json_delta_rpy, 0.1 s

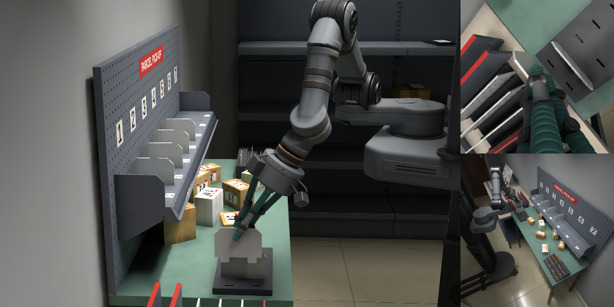R 358 462 145, 47 23 -85, 35 -93 -5, 7. Camera -175 1602 706, 42 -86 -29, -90 -43 -1

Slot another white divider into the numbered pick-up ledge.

{"arm": {"position": {"x": 13.1, "y": -15.6, "z": 17.2}, "rotation": {"roll": -0.8, "pitch": 0.4, "yaw": -0.8}, "grip": 0.00}}
